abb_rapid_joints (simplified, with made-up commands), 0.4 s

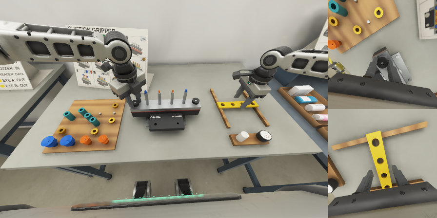R joints 100 66 -115 92 94 -73 -65, 447 -387 38, 0 0 -100, 100 0 0, 54. L joints 101 31 -105 106 96 -78 119, 414 97 94, 0 0 -100, 72 -69 0, 28. Torso joints 388. Base. Head -3 52. Camera 115 -4 426, 61 -3 -79, -5 -100 0
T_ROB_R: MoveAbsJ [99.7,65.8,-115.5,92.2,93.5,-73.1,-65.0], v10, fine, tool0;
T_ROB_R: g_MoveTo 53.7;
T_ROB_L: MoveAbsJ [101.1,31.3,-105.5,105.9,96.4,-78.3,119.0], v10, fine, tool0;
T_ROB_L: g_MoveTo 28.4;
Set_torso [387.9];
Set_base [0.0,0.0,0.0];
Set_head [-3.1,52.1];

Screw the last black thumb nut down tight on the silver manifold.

T_ROB_L: MoveAbsJ [100.3,31.6,-104.5,106.1,95.7,-78.9,84.4], v10, fine, tool0;
T_ROB_L: g_MoveTo 18.4;
Set_base [-0.1,0.0,0.0];
Set_head [-3.0,52.0];
